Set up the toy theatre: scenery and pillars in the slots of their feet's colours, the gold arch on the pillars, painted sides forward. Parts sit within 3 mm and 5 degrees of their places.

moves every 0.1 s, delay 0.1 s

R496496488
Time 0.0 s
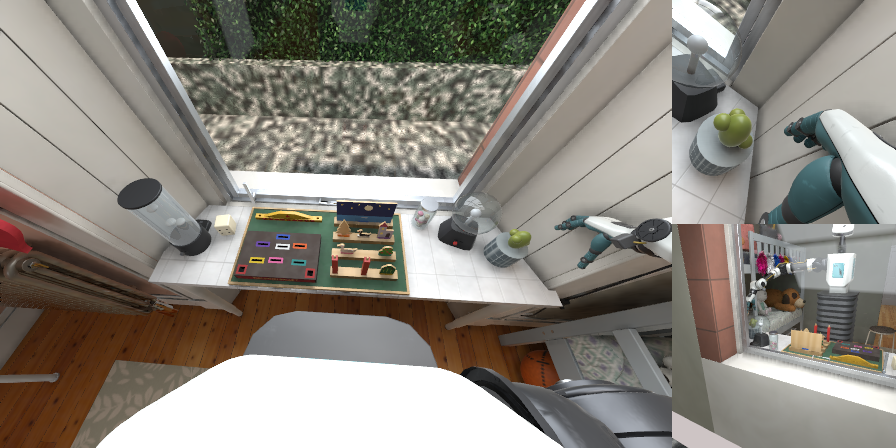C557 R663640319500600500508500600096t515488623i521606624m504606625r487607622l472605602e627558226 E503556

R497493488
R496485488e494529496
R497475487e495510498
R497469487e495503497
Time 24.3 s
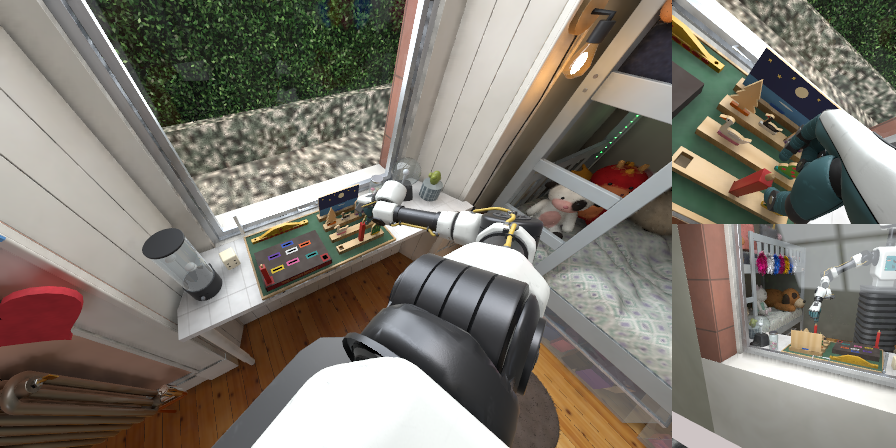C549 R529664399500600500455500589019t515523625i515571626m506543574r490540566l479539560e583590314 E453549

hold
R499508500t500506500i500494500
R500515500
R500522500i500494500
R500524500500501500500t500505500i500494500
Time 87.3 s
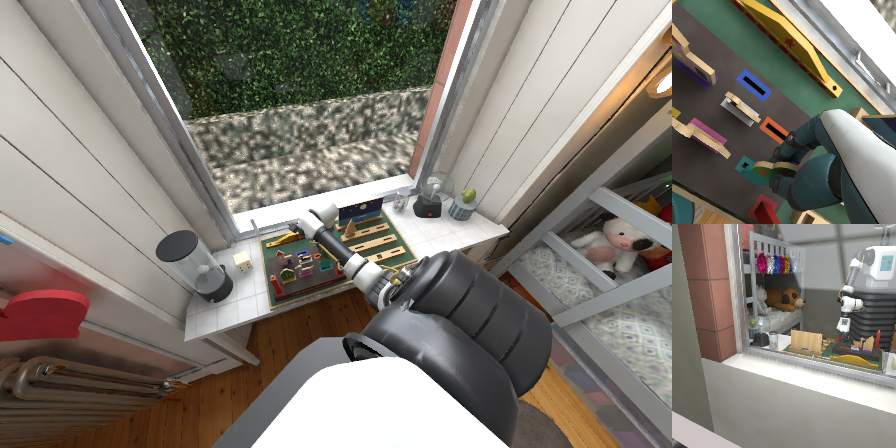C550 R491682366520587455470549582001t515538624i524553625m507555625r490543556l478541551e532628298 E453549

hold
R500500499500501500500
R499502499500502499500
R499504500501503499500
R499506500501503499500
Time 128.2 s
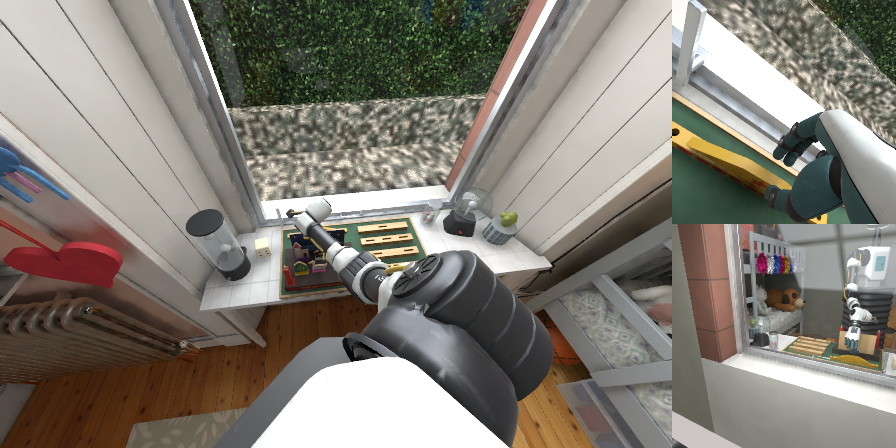C550 R481686406500600500489500599028t515525624i523568625m507568625r490540566l478539559e516622306 E453549

hold
hold
hold
R501500498
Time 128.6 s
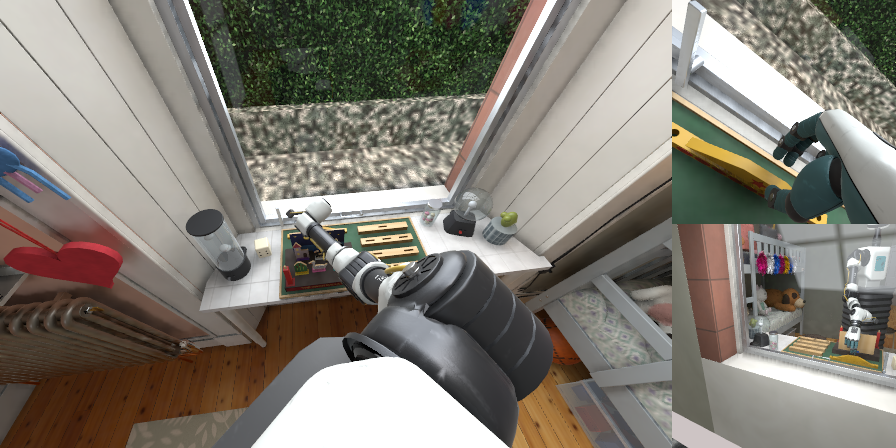C550 R481686406500600500489500599028t515525624i523568625m507568625r490540566l478539559e516622306 E453549

hold
hold
hold
hold
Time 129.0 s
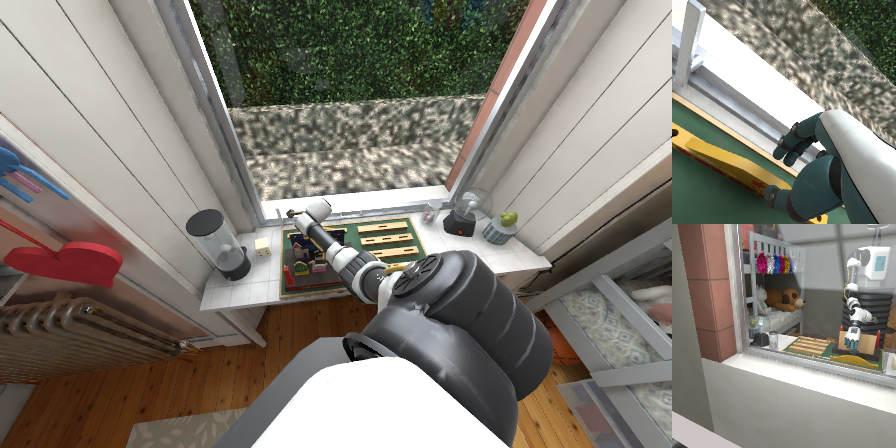C550 R481687406500600500489500599028t515525624i523568625m507568625r490540566l478539559e516622307 E453549

R500504497t500506500i500495500m499495500
R500510497
R499516496t500505500i500495500m500495500
R500519496500499499500t500505500i500495500m500495500
R500516495t500505500i500495500m500495500
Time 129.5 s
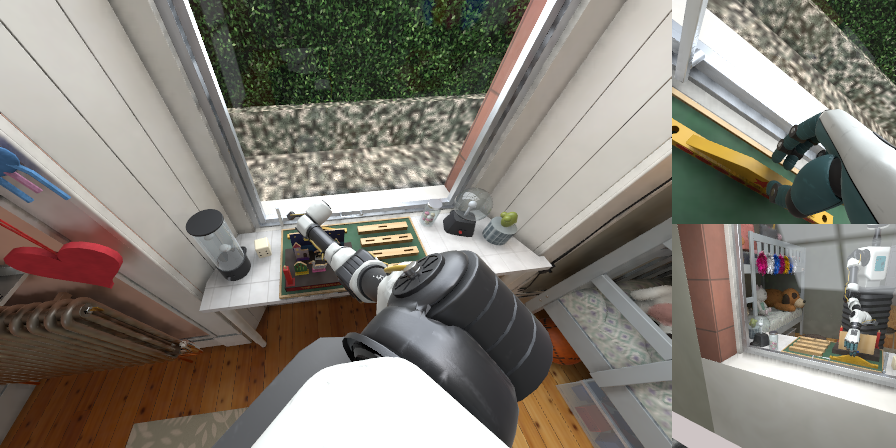C550 R480692407500600500489500599017t515531625i523563626m506563625r490540566l478539559e512620308 E453549

R501510495t500505500i500494500m500494500
R501504495t500500499i500496500m500494500
R502500494t501505498i500498499m500498499
R502498494t501511497i499497498m500498498r500500497l500500498
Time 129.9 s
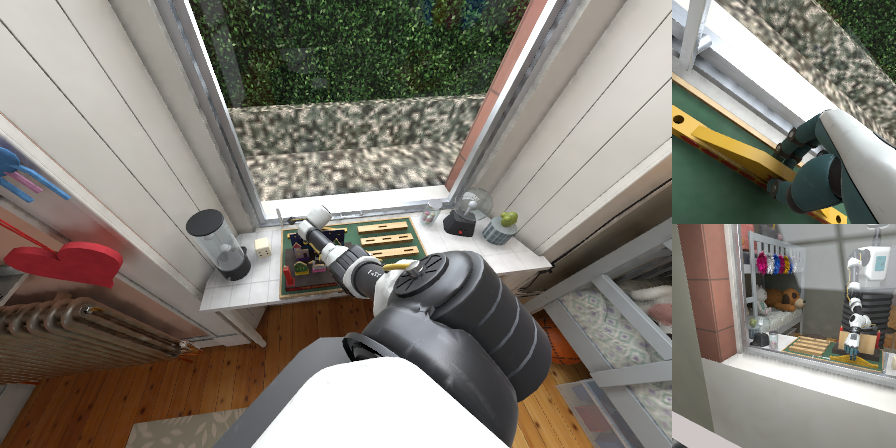C550 R480696407501600500488500599011t515532625i524558626m506558626r490540566l478539559e510619309 E453549

Rl501500497
Rr500500497
R501492496t501508498i500495499m500496498r500500497l501501498
R501483496r500500497l500500498
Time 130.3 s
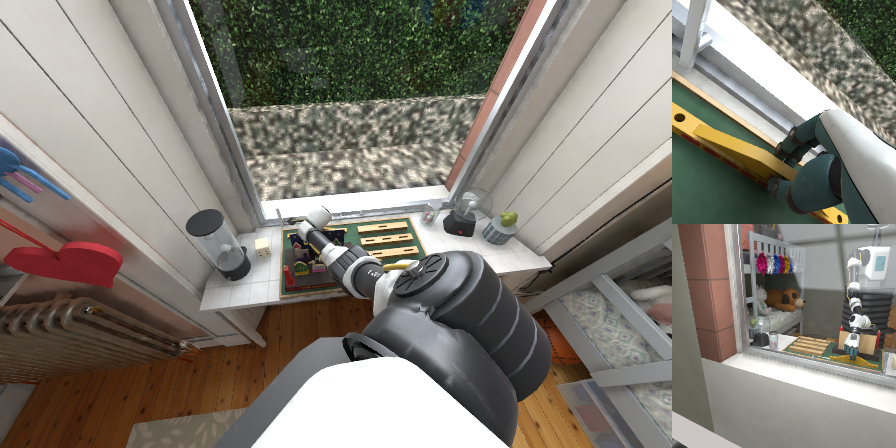C550 R480697407501600500488500599010t515534624i523559625m507560626r490540563l479539557e510619309 E453549

R501472495
R501464493r500500497l500500498
R500458491
R500453486r500501498l501501498
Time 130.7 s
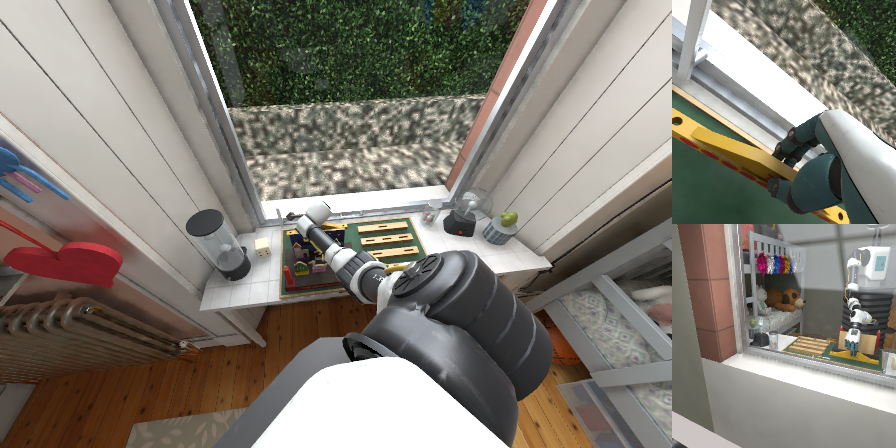C550 R480686405501600500488500599010t515534625i524559626m507559625r490540559l479540554e517623305 E453549

R501449480500500500500
R501450473
R502454468r500501499l500501499
R504459461500500500500
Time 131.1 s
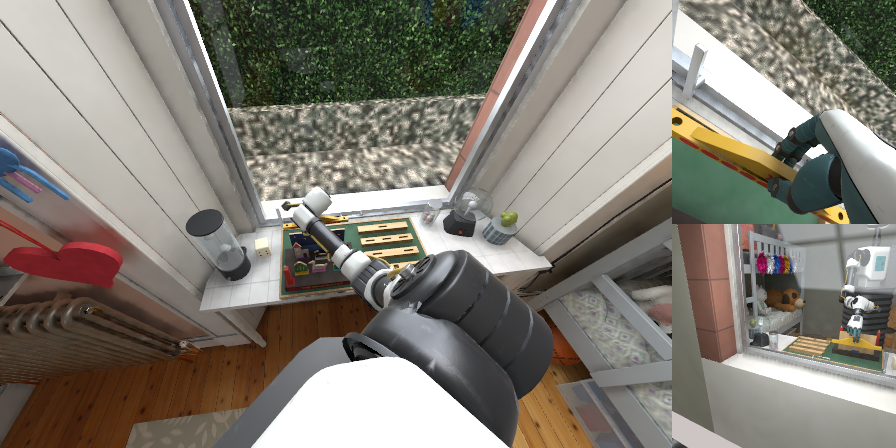C550 R481666398500600501488499599010t515534625i524559626m507559625r490541558l479541553e527626301 E453549

R505465455
R506475449r500501499
R507484444
R507495442499500500500
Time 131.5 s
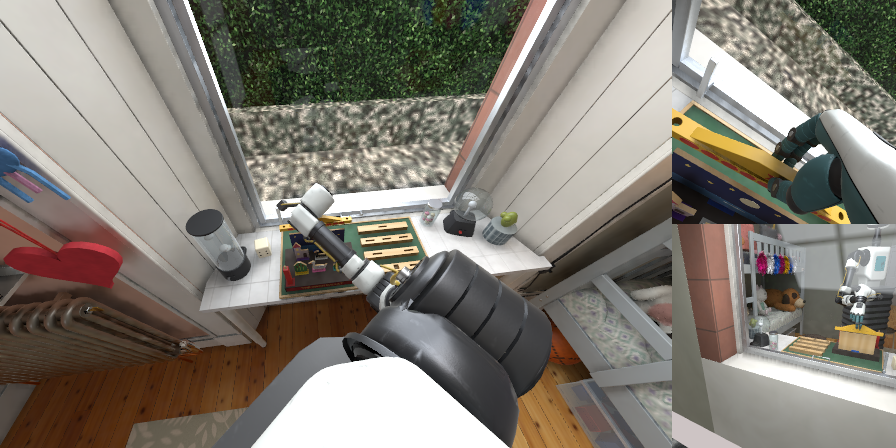C550 R483653380500600501488499599010t515534625i524559626m507559625r490542557l479542552e535630291 E453549

R506501442
R505507444
R505509448
R504509458
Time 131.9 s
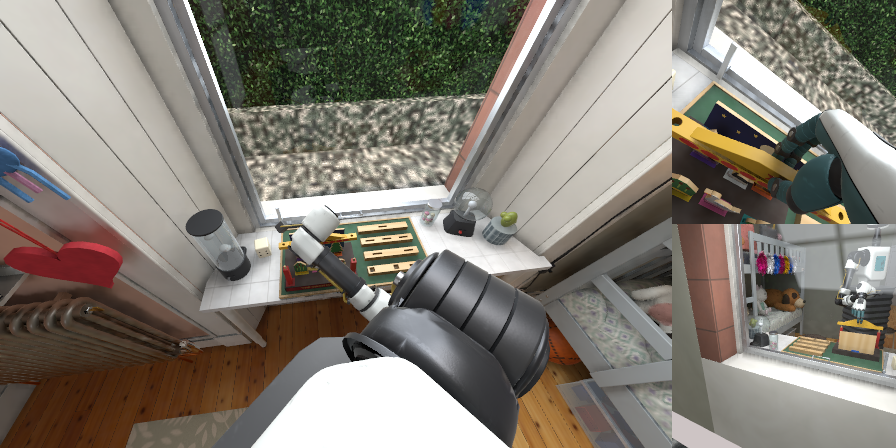C550 R486653359500600501489499599010t515534625i524559626m507559625r490542557l479542552e538635272 E453549

R502507470t502509497i498495498
R500504484
R499502493
R498501497
